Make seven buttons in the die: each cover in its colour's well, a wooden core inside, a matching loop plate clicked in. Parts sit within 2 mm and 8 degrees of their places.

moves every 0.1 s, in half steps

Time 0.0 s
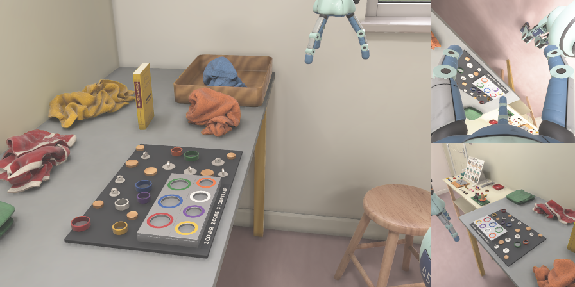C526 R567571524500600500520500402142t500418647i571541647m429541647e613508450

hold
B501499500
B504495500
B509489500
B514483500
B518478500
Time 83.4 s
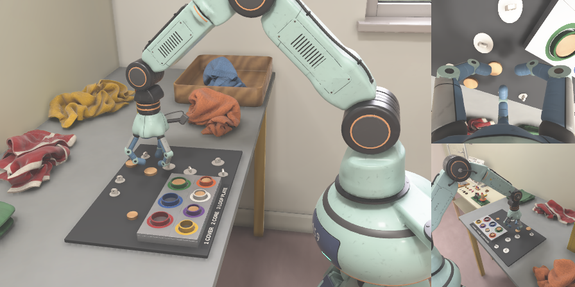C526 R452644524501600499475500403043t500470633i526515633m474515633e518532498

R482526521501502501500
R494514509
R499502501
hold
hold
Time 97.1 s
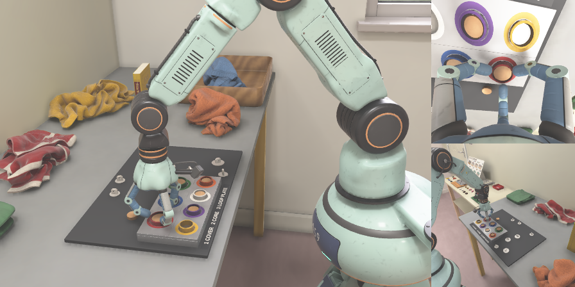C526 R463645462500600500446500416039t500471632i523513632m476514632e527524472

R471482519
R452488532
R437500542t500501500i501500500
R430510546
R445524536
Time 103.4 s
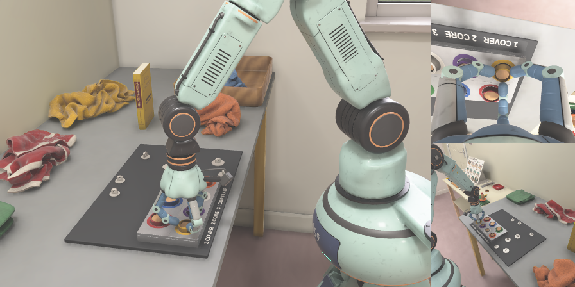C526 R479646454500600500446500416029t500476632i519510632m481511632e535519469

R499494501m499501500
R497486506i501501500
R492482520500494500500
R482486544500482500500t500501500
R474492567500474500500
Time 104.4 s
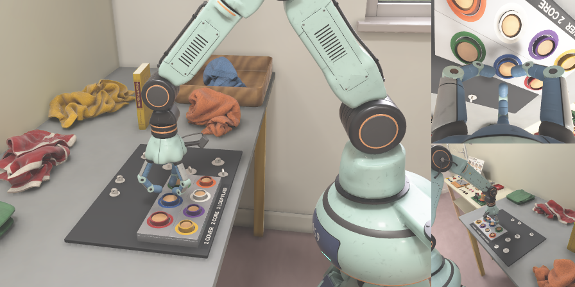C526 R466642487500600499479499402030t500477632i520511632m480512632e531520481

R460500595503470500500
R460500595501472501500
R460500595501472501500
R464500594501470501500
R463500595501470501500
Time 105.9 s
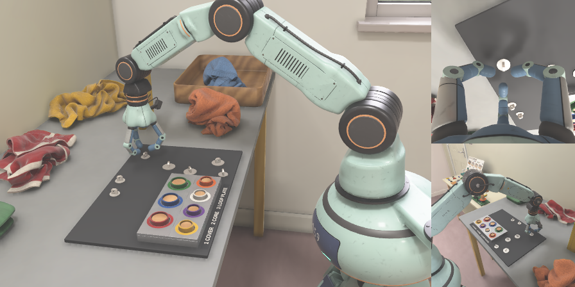C526 R442648549500600500550500413030t500477632i520511632m480512632e510546512

R500500500500500500500
hold
hold
R501502499t500505500i496498500m504498500
R500506497
R499510499t500504500i496498500m504498500
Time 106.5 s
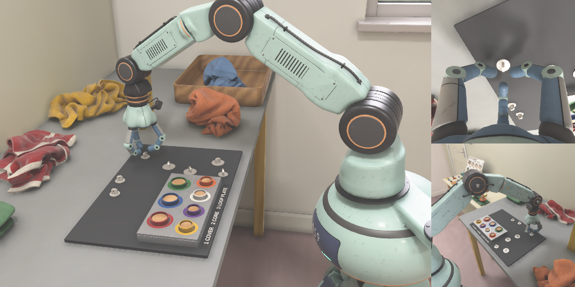C526 R442648549501600500550500413026t500480632i518510632m482511632e510547512

R500514500t500503500i496498500m504497500
R500516500t500500499i498499499m502499499
R500516500t500505497i492496495m508495495
R500514500t500501500i497499499m503498499
R500512500t500504498i494496496m506496496
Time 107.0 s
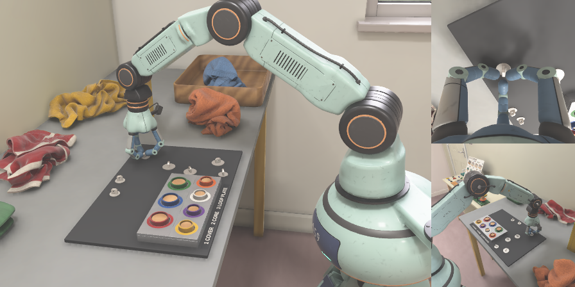C526 R442652549501600500550500413011t500485631i511507630m489506630e509548512

Rt500499501i501500502m499500502
Rt500499502i503501503m497502503
hold
hold
Rt500505500i496498500m504498500
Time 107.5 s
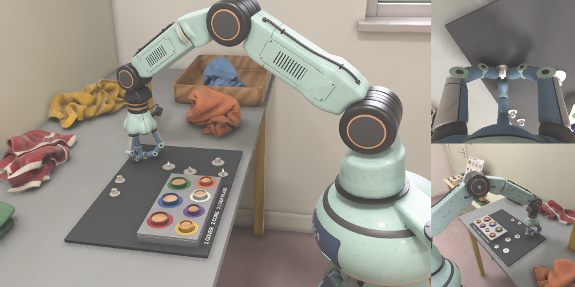C526 R442653549501600500550500413014t500484633i513507632m487507632e509549512

Ri496498500m504498500
Rt500505500i496498500m504498500
Rt500505500i496498500m504498500
Rt500500499i499500500m504497500
Rt500499499i500500499m504497500
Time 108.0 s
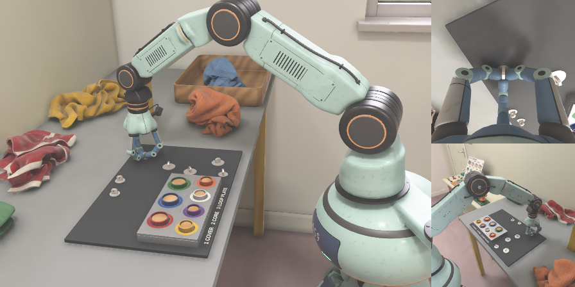C526 R442653549501600500550500413004t500490633i509506634m492505633e509549512

Rt500503498i497497497m502499498
Rt500508496i492495494m506497494
Rt500509495i490493493m507496493
R500490500i490492492
R501480496
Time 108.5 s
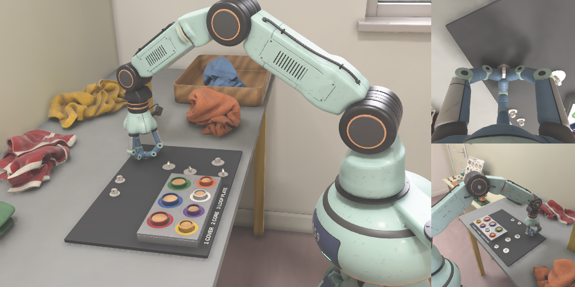C526 R442653549501600500550500413002t500491633i508507633m495503631e509548512

R510464484500508500500t500508495i490491492
R521456470500518500500i490490491
R538462447500522500500m507497495
R551474424500524500500t500509494
R558486414500524500500i490489490
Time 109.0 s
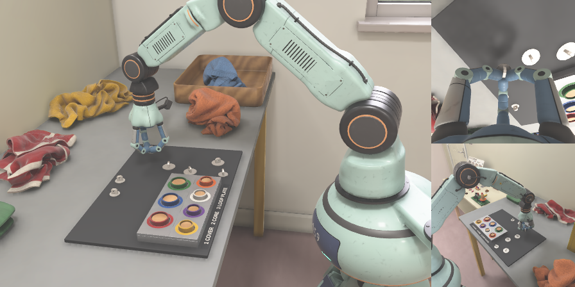C526 R449643538500600500536500407001t500491633i508507633m495503631e517536504

R558494414499522499500t500510493i489488489m508496493
R558498414499522499500t500511492i488488488m509495492
R558500414499522499500
R560500413499522499500i488487488m509496493
R558500414499522499500
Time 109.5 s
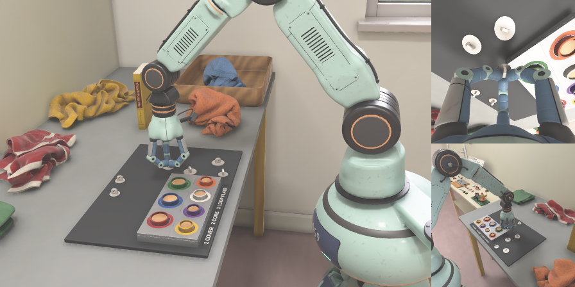C526 R465643514500600500515500401001t500491633i508507633m495503631e528523492

R558500414500522500500
R557500416500522500500
R554500422499522499500
R549500430499522499500
R538504444499522499500i489486487
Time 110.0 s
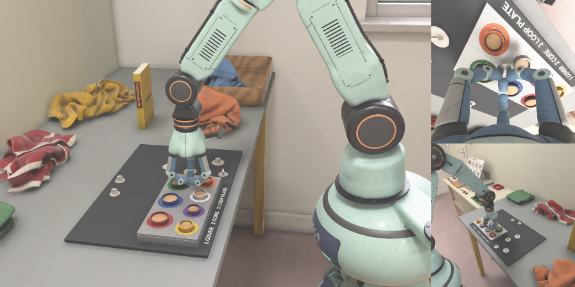C526 R480643492500600501494501400001t500491633i508507633m495503631e538516482

R526506461499520499500
R514506480499512499500t500508495i492488491m504499497
hold
R500500500
Rt500509494
Rt500509493i491487489m505499497
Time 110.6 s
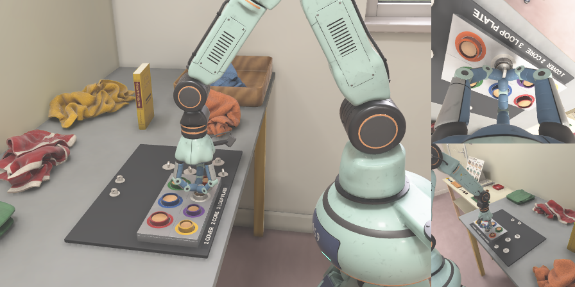C526 R484644486500600500484500401001t500491633i508507633m495503631e540515481

R499504499t500510493i491486489
R497510500i490486488m505498496
R497512500i491486489
R499510499
R500514500
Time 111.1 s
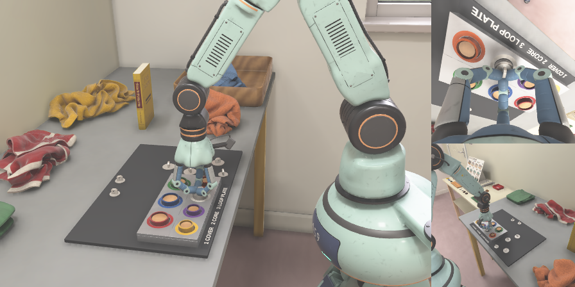C526 R483645486500600500484500401001t500491633i508507633m495503631e538516481

R500522500t500511492i490485487m507498495
R500526500i488484486m508497494
R501526499t500512492i485489487m512493489
R501526499
hold
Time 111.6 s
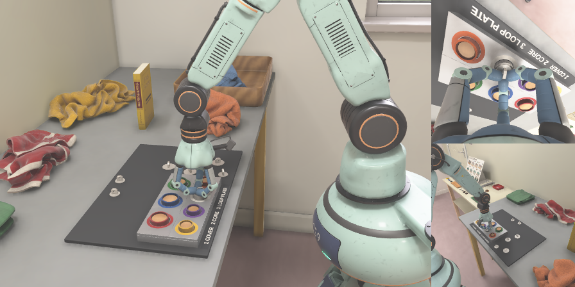C526 R483646486499600501484501401002t500491631i508507631m495503630e538516481

R501510499t500512494
R501498499
R501496499
Rt500512492m512492489
Ri484488486
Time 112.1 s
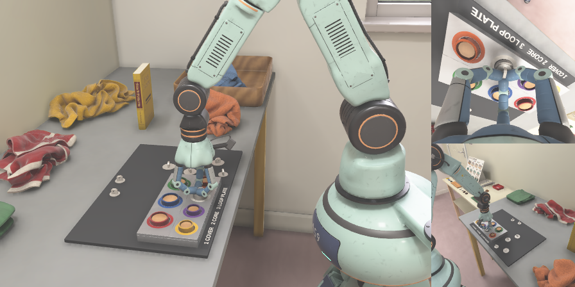C526 R483646486500600500484500401001t500491632i508507633m495503631e538516481

Rt500512491
hold
R500502500
R499506499
hold
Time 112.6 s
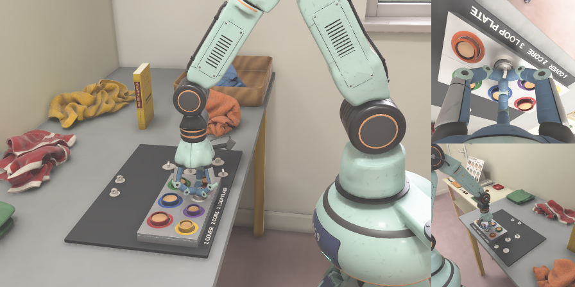C526 R483646486500600500484500401001t500491632i508507633m495503631e538516481

hold
Rt500509493i488491490m510494491
Rt500503498i496497497m504498497
Rt500499500i501500500m499501500
Rt500497500i503502500m497502500
Rt500495500i505503500m495503500
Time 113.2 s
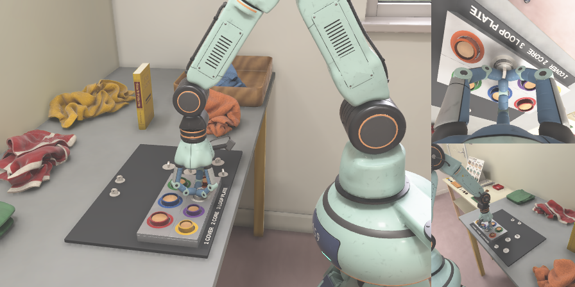C526 R483646486500600500484500401004t500489632i509508632m493504631e538516481

Rt500493500i506502500m493504501
Ri506501501
Rt500495501i505500501
R500498500i504500501m498501501
R500488500
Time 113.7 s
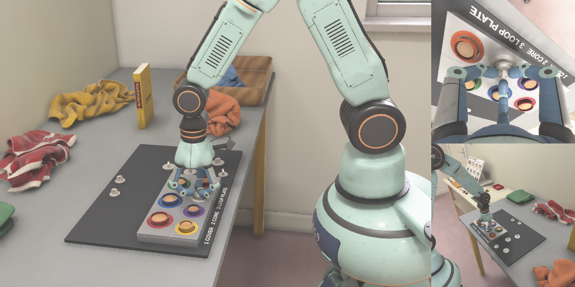C526 R483646486500600500484500401017t500482632i515509632m487508632e538516481

R500478506t500501500i499499500m501499500
R505470524t500505498i495497497m504497497
R509468548t500503500i497499500m499500500
R515478576t500502499i498499499m501499499
R520492595500498500500t500499501i501501502m498501502
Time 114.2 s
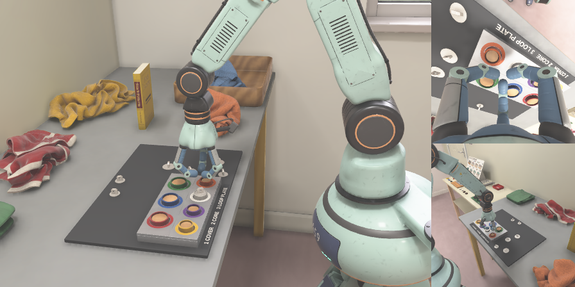C526 R486639499500600500485500401013t500485632i513507632m488507631e544513483

R521498604
R521500604i500500501
R520502603m499501500
R521504602
R520516597
